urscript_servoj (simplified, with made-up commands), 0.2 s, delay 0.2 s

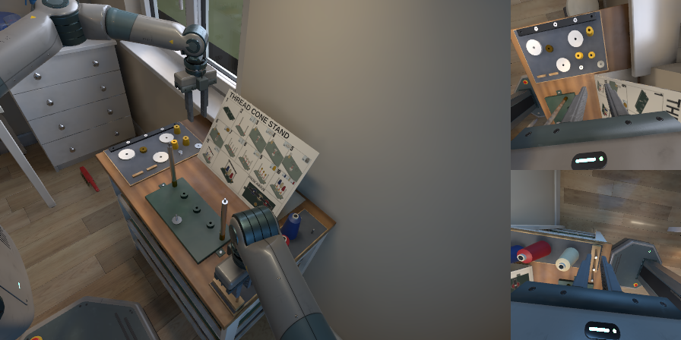R joints 83 55 -84 129 -93 92 -19, 470 -260 132, 0 0 -100, -100 -5 0, 22. L joints 103 38 -105 81 -79 85 -49, 698 286 201, 0 0 -100, 100 1 0, 43. Torso joints 654. Base. Camera 269 -418 798, 52 46 -72, 75 -64 13
right: servoj([1.4490, 0.9682, -1.4713, 2.2555, -1.6295, 1.6075, -0.3362])
right: rq_move(210)
left: servoj([1.8002, 0.6713, -1.8244, 1.4107, -1.3751, 1.4889, -0.8526])
left: rq_move(169)
set_torso([0.654])
set_base([0.000, 0.000, 0.0000])

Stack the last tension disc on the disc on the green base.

right: servoj([1.4500, 0.9684, -1.4708, 2.2559, -1.6280, 1.6084, -0.3361])
left: servoj([1.6398, 0.6704, -1.8529, 1.2831, -1.4554, 1.3569, -0.9332])
set_base([0.000, 0.000, -0.0003])
